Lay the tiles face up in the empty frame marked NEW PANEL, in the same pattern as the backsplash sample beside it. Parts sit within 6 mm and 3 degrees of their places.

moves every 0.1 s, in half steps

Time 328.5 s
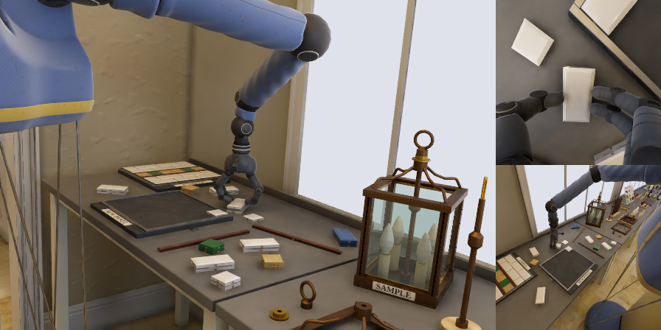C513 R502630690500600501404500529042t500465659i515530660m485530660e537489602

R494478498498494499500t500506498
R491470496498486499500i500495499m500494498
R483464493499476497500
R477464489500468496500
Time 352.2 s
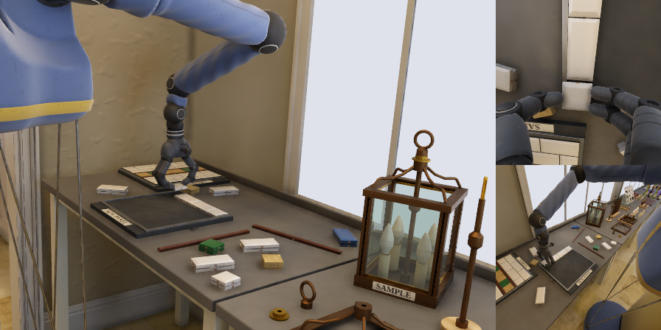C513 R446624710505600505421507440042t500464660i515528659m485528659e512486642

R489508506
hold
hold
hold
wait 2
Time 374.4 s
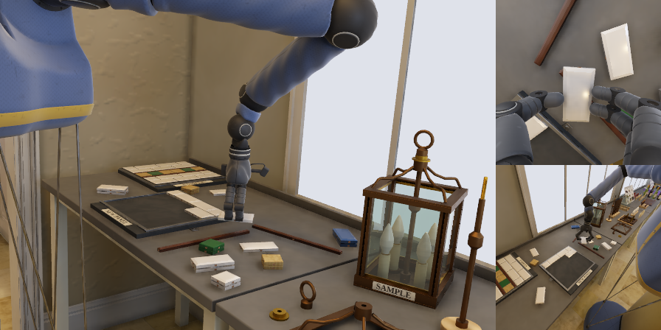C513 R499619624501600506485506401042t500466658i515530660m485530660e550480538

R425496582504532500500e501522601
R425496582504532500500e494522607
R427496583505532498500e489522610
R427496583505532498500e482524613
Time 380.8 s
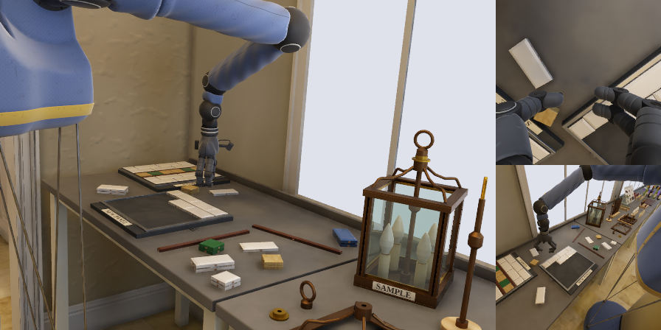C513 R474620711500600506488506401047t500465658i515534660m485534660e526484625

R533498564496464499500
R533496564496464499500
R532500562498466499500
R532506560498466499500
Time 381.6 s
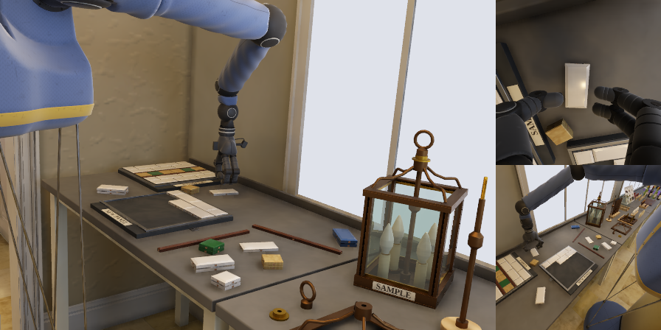C513 R488624735500600500539500408047t500465658i515534660m485534660e511482644

R502510505501492498500
hold
hold
hold
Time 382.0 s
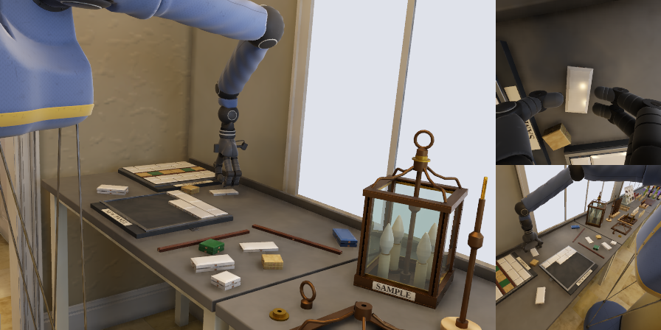C513 R488626736500600500542500409047t500465658i515534660m485534660e510483645

hold
hold
hold
R496502499500502500500t500496505i500503504m500503504
R496506499500504500500
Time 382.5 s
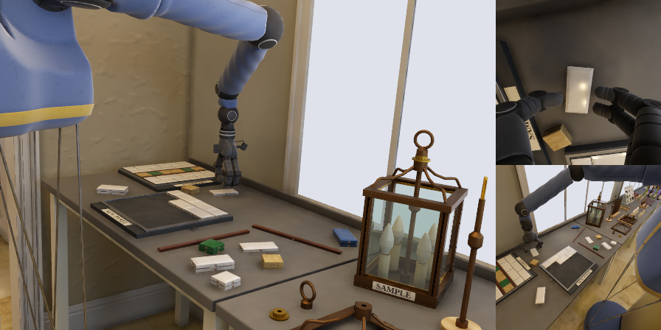C513 R488627736500600500541500409051t500463661i515536662m485536662e510483645

R496512499
R496516499500502500500
R496518499
R498516499
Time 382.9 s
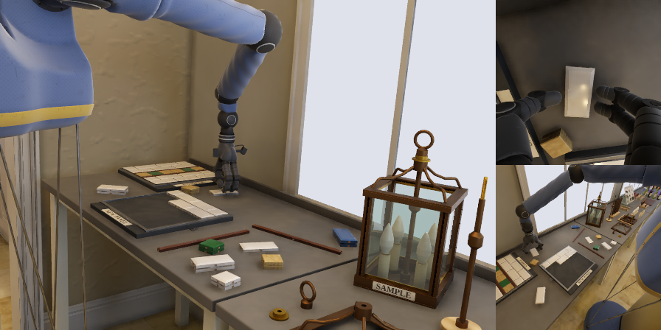C513 R488631736500600500540500408054t500461663i515537664m485538664e509486645

R498512499
R496508499
hold
hold
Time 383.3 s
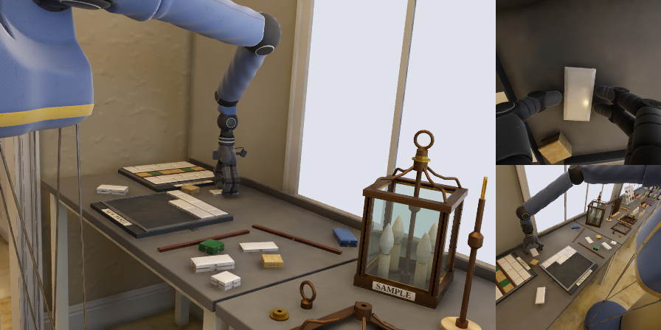C513 R488633736500600500540500408054t500461663i515537664m485538664e508488646

R498498499
R498498499
Rt500503497i500496496m500496496
R498500499t500506496i500495496m500495496
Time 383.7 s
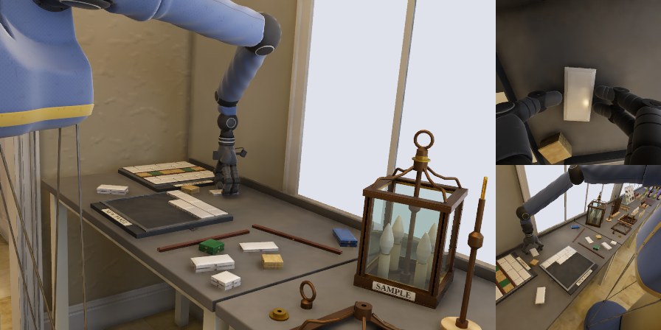C513 R488633736500600500540500408050t500463662i515535662m485535662e508488646

R498504499t500505496m500495497
R499504497i500496499m500496499
Ri500494499m500494499
Rt500497503i500499500m500499500
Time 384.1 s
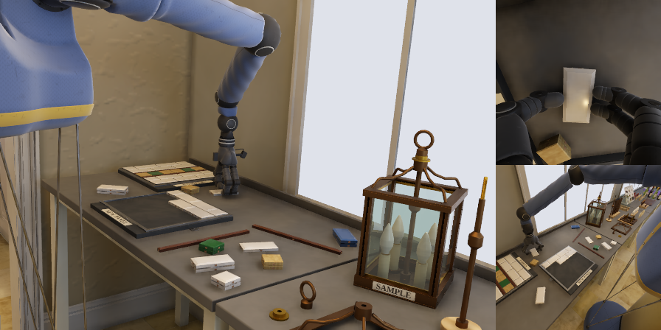C513 R488634735500600500540500408043t500465659i515531660m485531660e508488646

Rt500500502i500499499m500498499
Rm500499499
Rt500504497i500497499m500498499
hold
R496496499t500503498
Rt500502499
R498496499t500504498i500496500m500497500
R498494499m500496500
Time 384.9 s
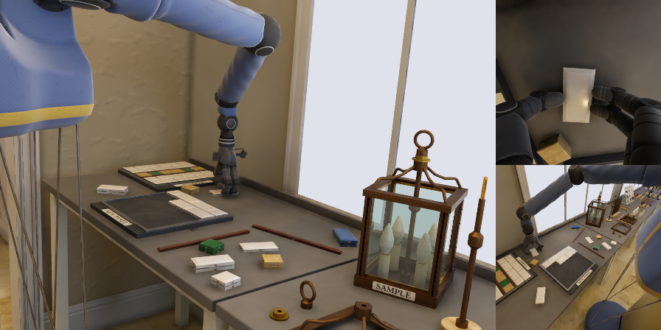C513 R488634735500600500540500408042t500466659i515530660m485530660e508488646

hold
Rt500505498i500495498m500495499
R498494499t500507498i500494498
R498488499
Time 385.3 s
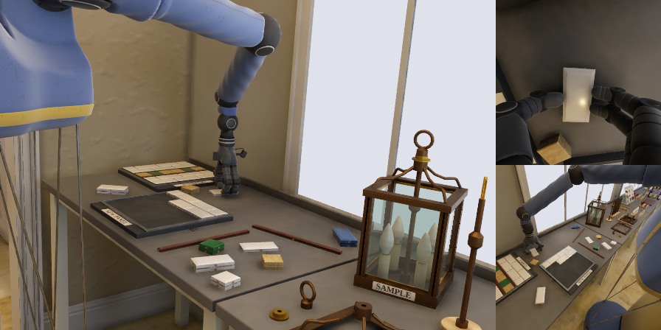C513 R488633735500600500540500408042t500466659i515530661m485530661e508488645

R496482499502502501500t500508497i500493497m500494498
R494472498502506501500
R491462494502514501500t500509497i500492497m500493498
R483454489502524501500
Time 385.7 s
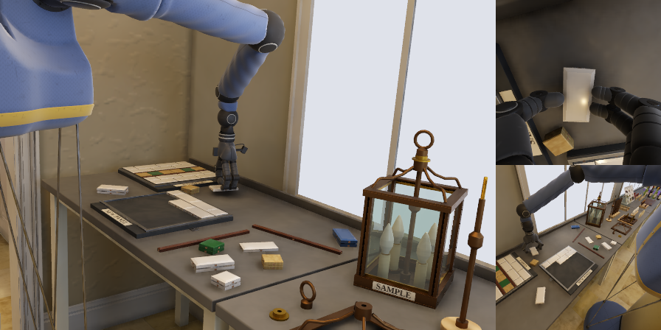C513 R487628735500600501535501406042t500466659i515530661m485530661e511485643

R474456479502530501500
R464462471504534501500e525492475
R456472465504536501500
R447482460504536501500
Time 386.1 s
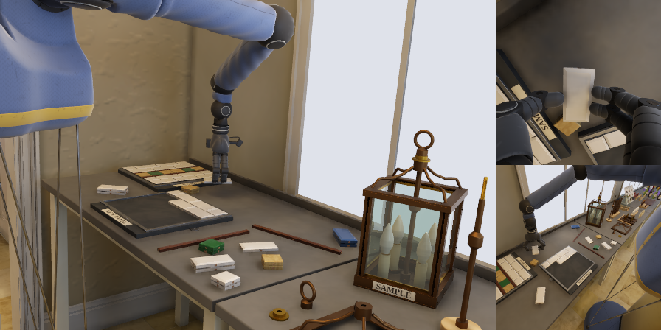C513 R480620729500600504511504401041t500466659i515530661m485530661e517483637

R442490456502536501500
R444494457503536499500
R441498458504534500500
R442500456504534500500
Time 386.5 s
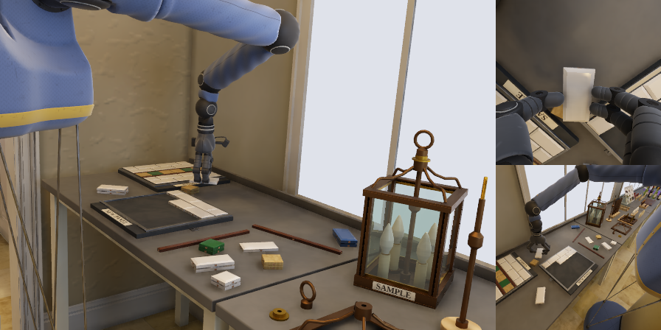C513 R468619720501600508483508402041t500466659i515530661m485530661e520487632

R445498455503536499500
R442496456503536499500
R441498458503534499500
R441500458503534499500e492518503
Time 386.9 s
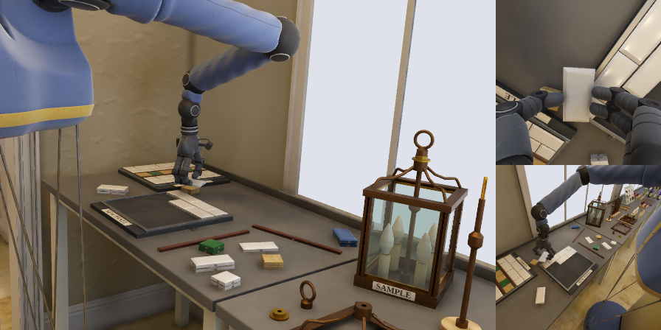C513 R456619711504599510458511410041t500466659i515530661m485530661e521492630

R441498458503536499500e491516505
R444502457503536499500e486522509
R446508457503536497500
R454512465503536497500
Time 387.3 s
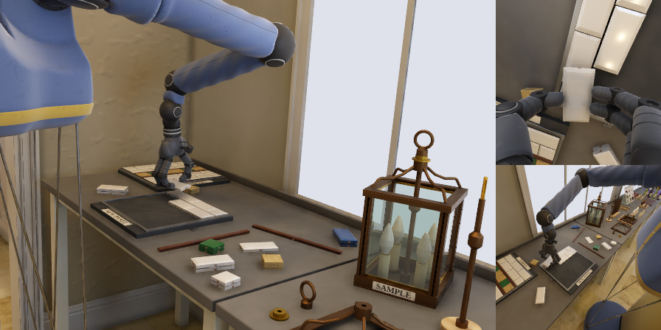C513 R445620702508599511435514425041t500466659i515530661m485530661e518496633

R461516474501534496500e475512527
R471518480501524498500e478494528
R483514489501516498500e485488522
hold
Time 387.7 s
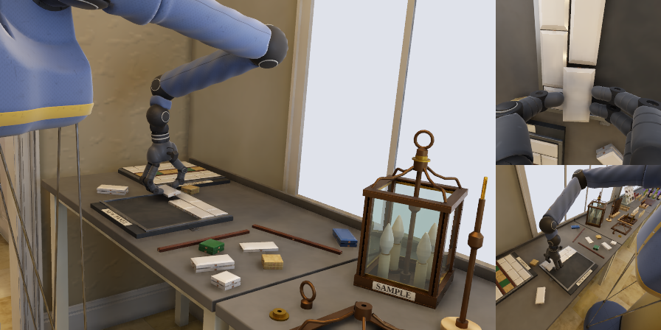C513 R438625697512599510422516439041t500466659i515530661m485530661e513496638

R498500499
R498498499
hold
hold
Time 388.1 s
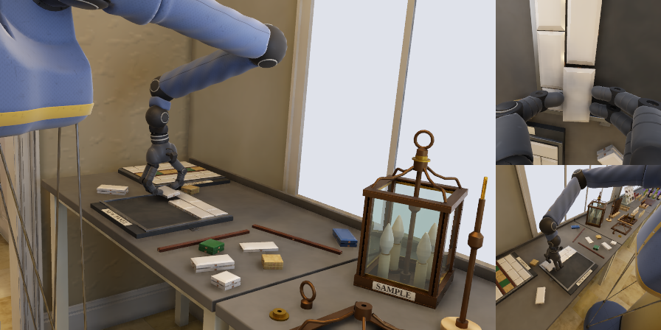C513 R438625697512599510422516440041t500466659i515530661m485530661e513496639

hold
hold
R499498497503500503500
R499500497505500509500
R499504497507500509500
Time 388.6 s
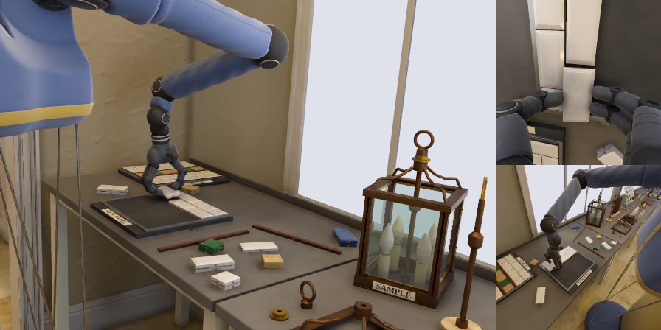C513 R438625697509599512421515440041t500466659i515530661m485530661e515497636

R497506497506500507500
R497506497
R496506499501500503500
R496504500
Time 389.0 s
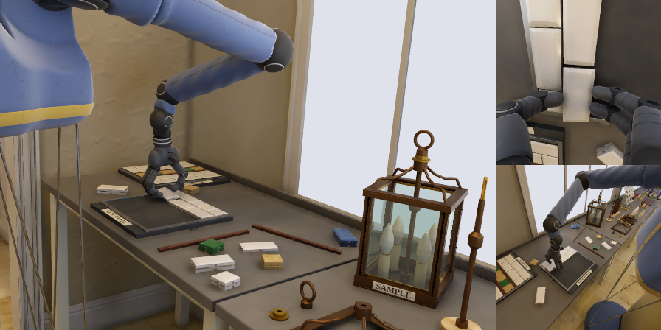C513 R438627697506599515421513441041t500466659i515530661m485530661e517499632

hold
R499498497
R500498496
R499500497493500495500
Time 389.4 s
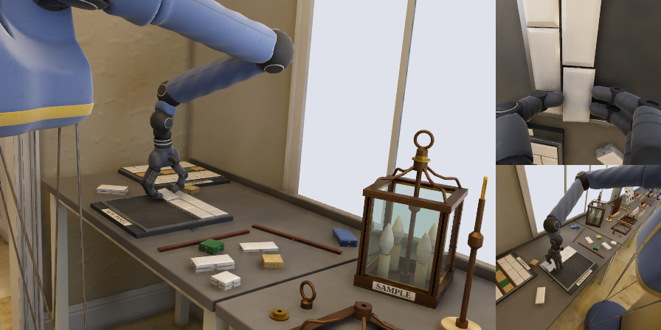C513 R438628696506599515421513441041t500466659i515530661m485530661e518499631

R497502501488500491500
R495502502492500493500
hold
hold
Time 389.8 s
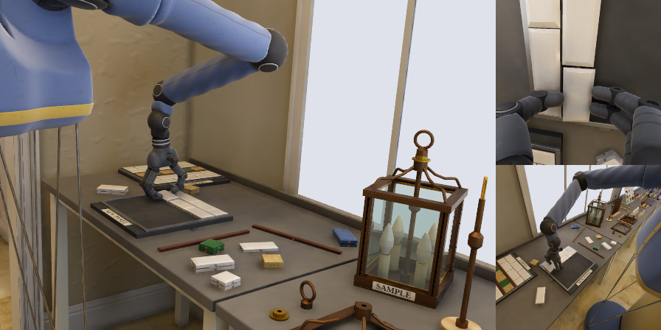C513 R438629697510599509421513440041t500466659i515530661m485530661e514499636

hold
hold
hold
hold
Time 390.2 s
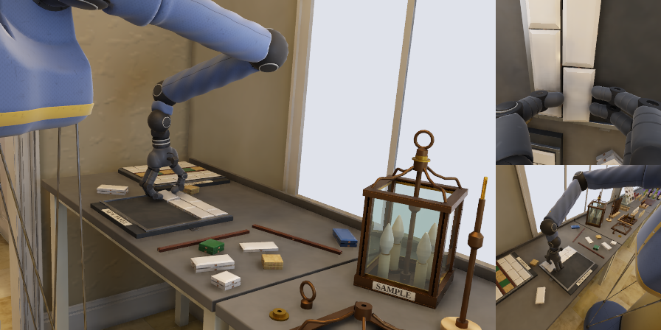C513 R438629696510599509421513440041t500466659i515530661m485530661e514499636

hold
Rt500507497i500494497m500495498
Rt500502499i500498499m500498499
Rt500499501i500501500m500501500
Rt500499502i500502500m500502500
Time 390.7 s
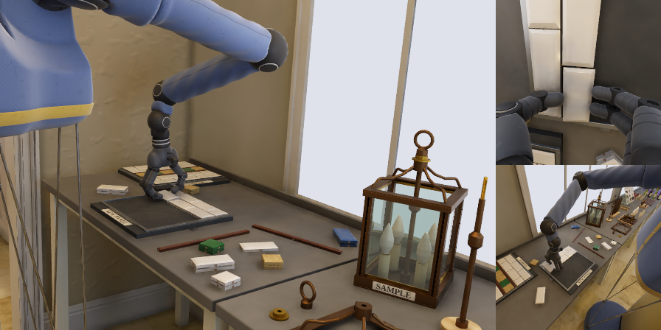C513 R438629696510599509421513440042t500466660i515530661m485530661e514499636

hold
Rt500499500i500504500m500505500
R497498501t500500498
R503498503m500502499
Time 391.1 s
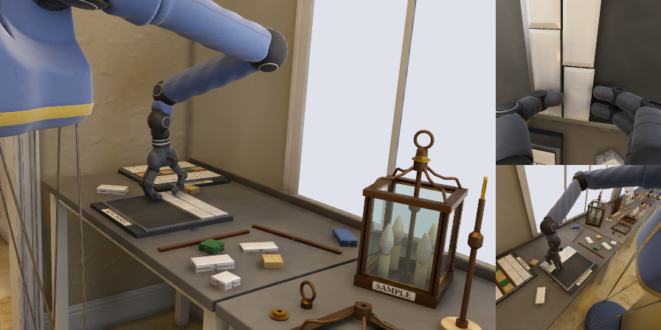C513 R438629697510599509421513440047t500465660i515533661m485534661e513499636

R507498505t500500498
R505496504
R503496503
hold
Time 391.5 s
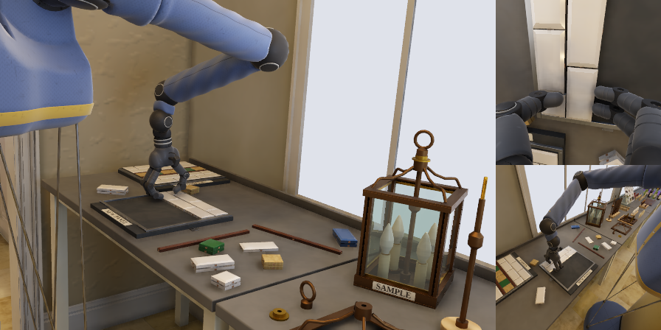C513 R440629698510599509421513440047t500465658i515534661m485534660e514499636

R497496501
R496490500
R496482499
R500478494
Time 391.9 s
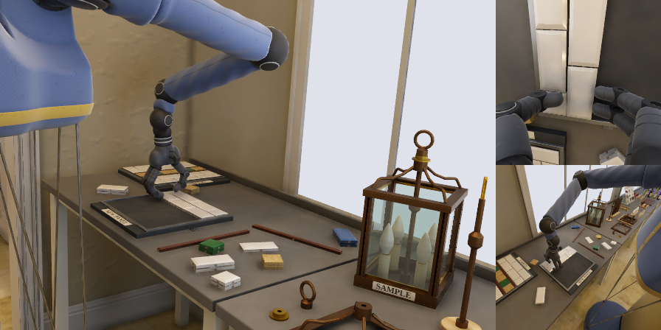C513 R440627698510599510421513440047t500465658i515534661m485534660e514498636

R508476490498498499500
R519476484497496501500
R534476474497496501500e535476466
R551480462499496502500e546476447
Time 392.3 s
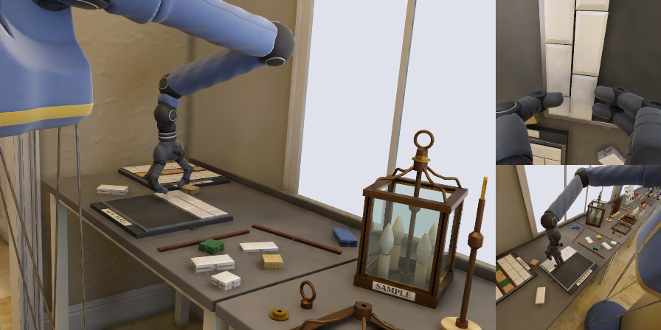C513 R445622694509599509422512438047t500465658i515534661m485534660e519494632

R562484451499494504500e556478429
R575490441497494503500
R582492440497496501500
R582496438497496501500
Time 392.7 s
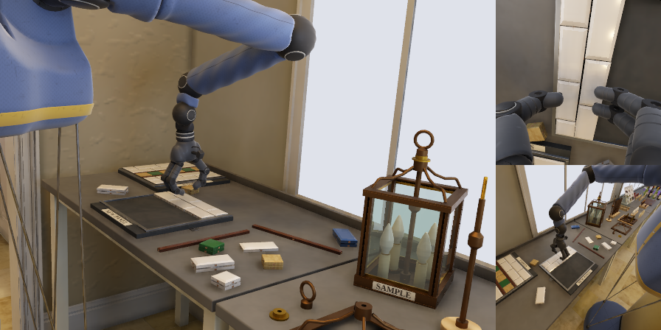C513 R461620682507599508425510435047t500465658i515534661m485534660e531489615

R582498438497494501500
R582498438497494501500e546482404
R582496438497496501500e542480403
R582496440497496503500e536484402
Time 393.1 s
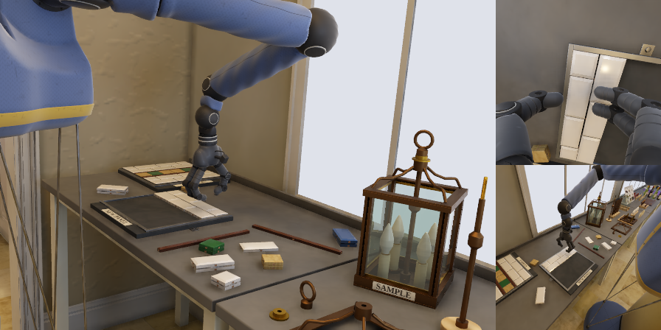C513 R479620669506600506427508432047t500465658i515534661m485534660e541485594

R580498439497494503500e532486401
R582498438497494501500e528486401
R582498438497496501500e525482403
R583496440497496501500
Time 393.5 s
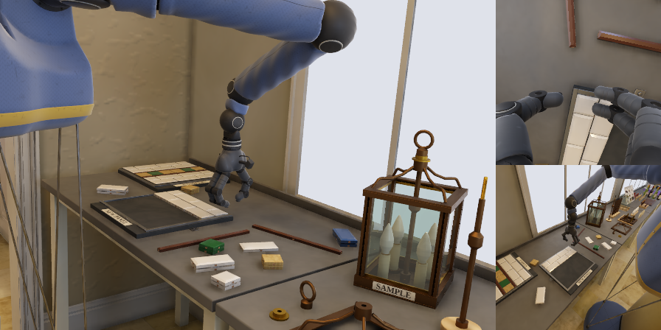C513 R498620655503600505430506429047t500465658i515534661m485534660e548482573

R584496438497494501500
R580498437497494501500
R582498438497496501500e508486415
R582496440497496501500e505482422
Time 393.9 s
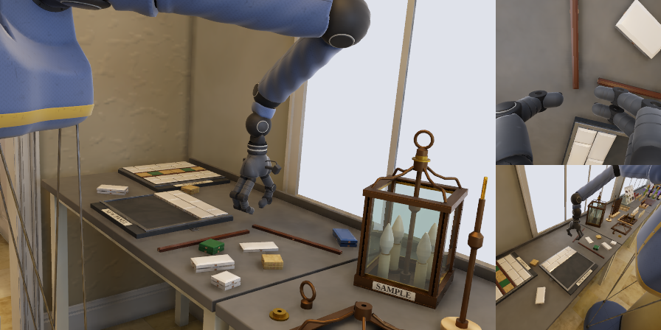C513 R516620641502600503433503426047t500465658i515534661m485534660e550479553

R582496440498494499500e502486423
R581502441498494499500e500492429
R576508442497496501500e498494439
R567516449497496501500
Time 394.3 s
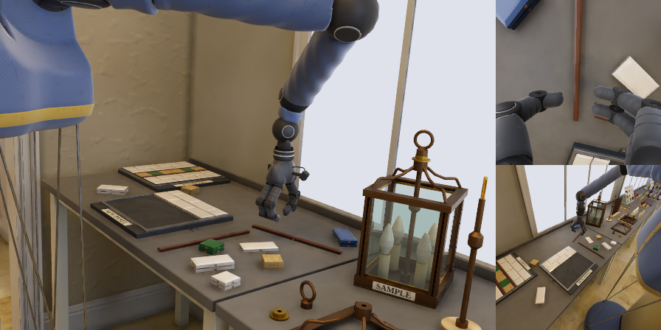C513 R535621628501600501436501423047t500465658i515534661m485534660e550476537

R553522458497496501500
R534522474
R520516486501498498500
R507508494501498498500
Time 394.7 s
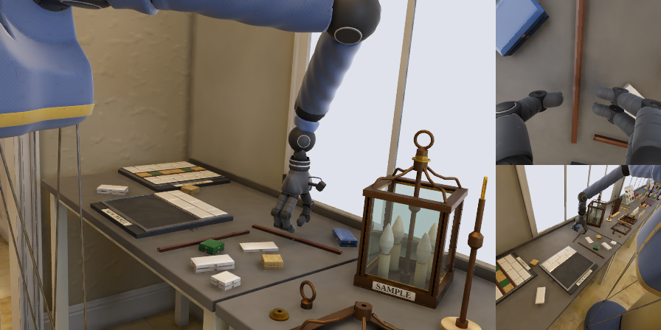C513 R544626622500600500438500422047t500465658i515534661m485534660e550477533

R500500496
hold
hold
hold
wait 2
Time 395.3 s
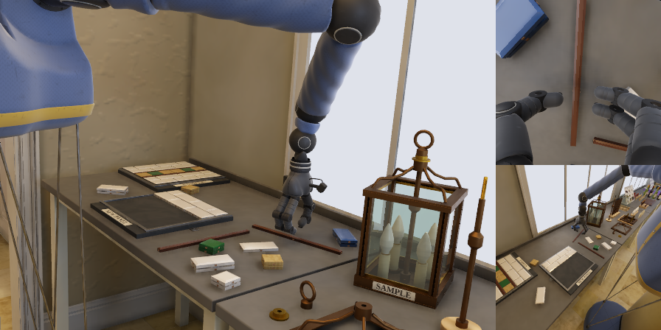C513 R544627621500600500438500421047t500465658i515534661m485534660e550477532

R500500500t500507500i500492499m500492500
R502502501t500511500i500489499m500488500
Rt500511500i500488500m500488500
Rt500501500i500500499m500500499
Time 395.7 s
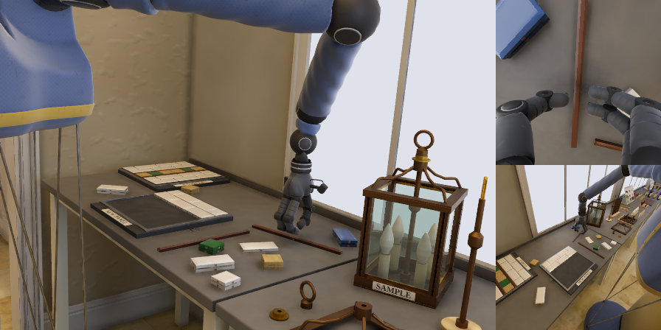C513 R545627621500600500438500421026t500475658i515524660m485523660e550478533

Rt500501499i500499499m500500499
Rt500501500i500496500m500497500
Rt500503500i500496500
Rt500504501i500496501
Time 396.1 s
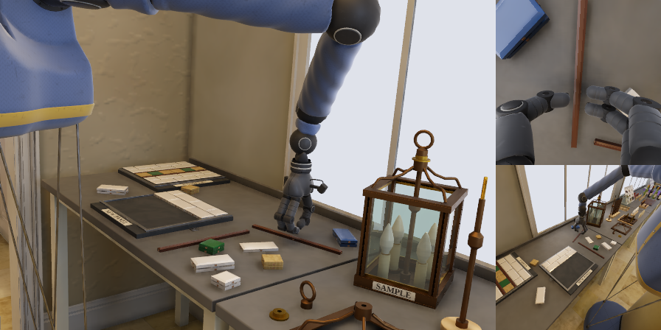C513 R544627621500600500438500421023t500476658i515522660m485521660e550477533

Rt500502500i500499500m500499500
R497498501t500504498i500497499m500497499
R497504501t500499500i500499500m500499500
R500510500t500502499i500497499m500497499
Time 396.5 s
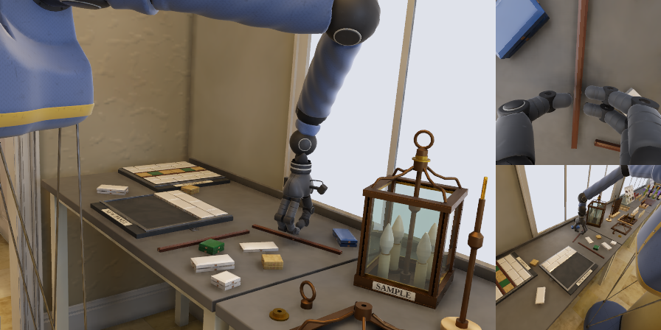C513 R544628621500600500438500421019t500478658i515520660m485519660e550478533

R500516500t500500501i500499500m500499500
R500518500i500501501m500501501
R497514501
R497510501
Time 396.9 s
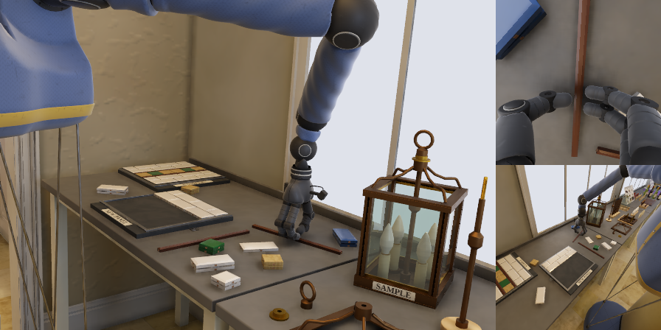C513 R545632622500600500438500421019t500479658i515520660m485520660e550480535

R496506499
R496504499
hold
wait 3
Rt500504500i500495500m500495500
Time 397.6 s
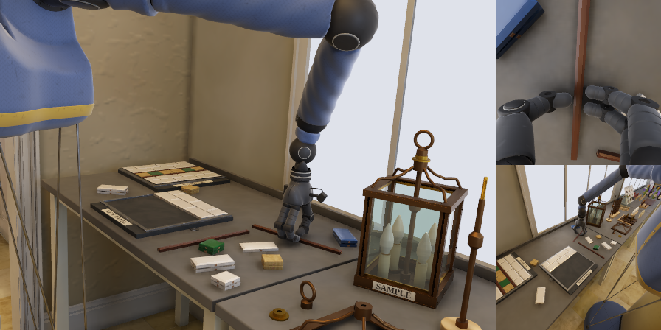C513 R545634622500600500438500421019t500479658i515520660m485520660e550481535

Rt500505500
Ri500494500m500494500
Rt500504500i500494499m500494499
Rt500503500i500495499m500495499
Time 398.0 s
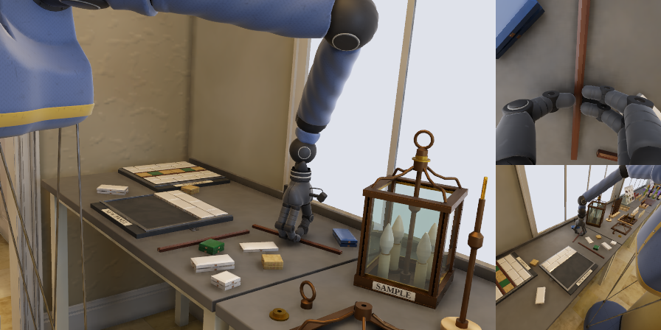C513 R545634622500600500438500421009t500483659i515514660m485514660e550481535

R498498499t500500499i500499499m500499499
Rt500503497i500497498m500497498
Rt500505496i500495497m500495497
Rt500507496
Rt500508496i500494497m500494497
Ri500494498
hold
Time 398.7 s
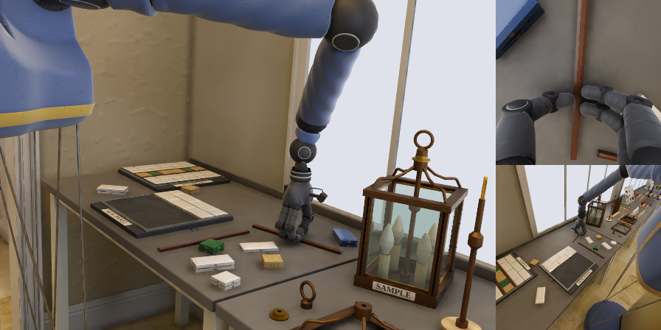C513 R545634622500600500438500421008t500483659i515513660m485513660e550481535

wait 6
R498496499
hold
R497494501
hold
R496494499
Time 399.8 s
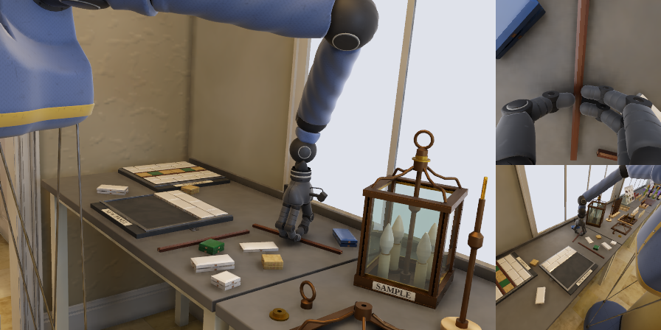C513 R545633622500600500438500421008t500483659i515513660m485513660e550480535

R496494499
R498492499
R498488499
R496484500
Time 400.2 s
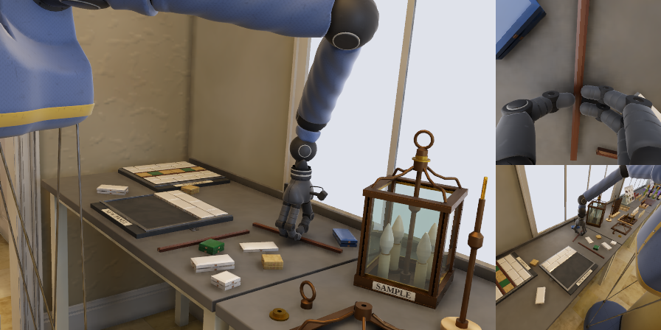C513 R545632622500600500438500421008t500483659i515513660m485513660e550480535

R490472503e501488503
R485462505501502498500
R474456511504504495500
R457456517506506496500
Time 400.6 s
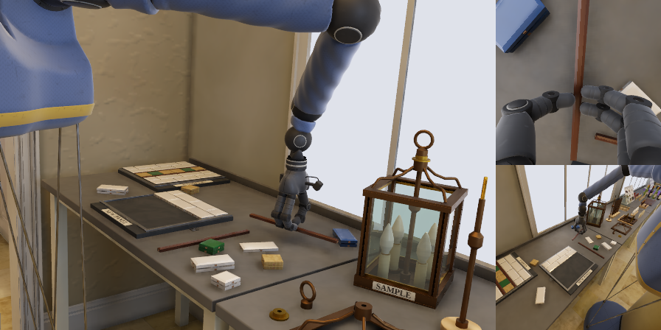C513 R541625624502600503437503423008t500483659i515513661m485513660e550477533

R438462527506506496500
R422472536504506495500
R408482543505506493500e504506545
R402488548507506494500e502506561
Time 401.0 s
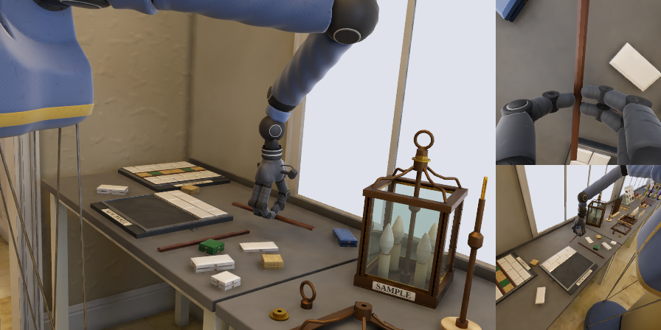C513 R523620632507600507433510426008t500483659i515513661m485513660e550477538

R399494549506506496500
R400496547506506496500
R399498544506506496500
R401498545506506496500e489524588
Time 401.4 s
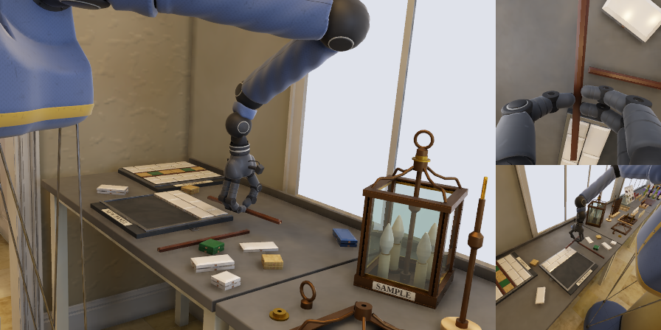C513 R502620643511599511430515430008t500483659i515513661m485513660e550481555

R402496548507506494500e484520601
R399496549505506493500e484520607
R400498547504506495500e474526610
R400498547504506495500t500508495i500494497m500495498e466528615
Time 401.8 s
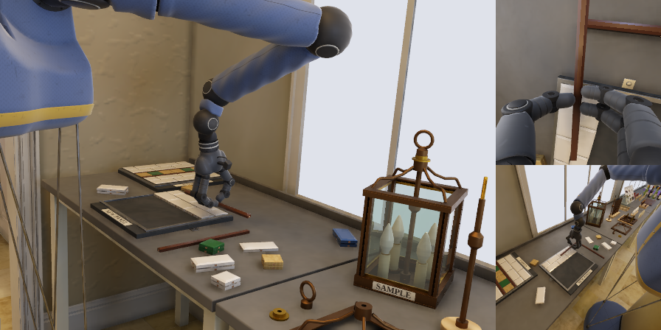C513 R481620654515598514428521434008t500483659i515513661m485513660e546486579

R400496547507506494500e458526619
R400498547507506494500e450524622
R403502546505506493500
R405506545505506493500
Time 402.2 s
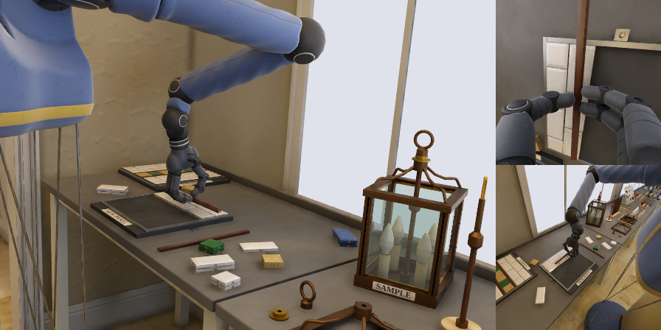C513 R460620664520596517426527439008t500483659i515514661m485514660e535491607

R416512538505506493500e428504622
R434518530505506493500e431490610
R458518520504504495500
R473514509501502496500
